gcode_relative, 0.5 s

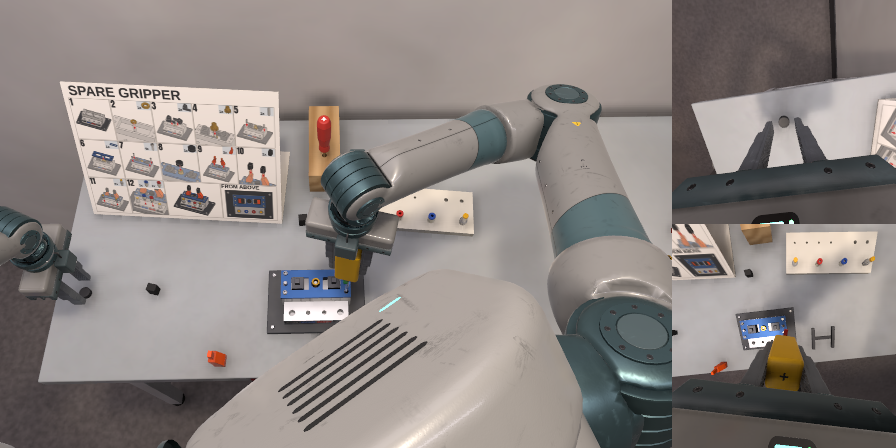R 387 -98 216, 0 0 -100, -53 -85 0, 42. L 570 408 36, 0 0 -100, 96 -29 0, 39. Base. Camera 72 36 1053, 42 -15 -90, -31 -95 1

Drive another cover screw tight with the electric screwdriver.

T1 G91 G1 X0.0 Y-0.2 Z-5.1 A0.0 B0.0 C0.0 S31.7
T2 G91 G1 X-0.5 Y0.1 Z0.3
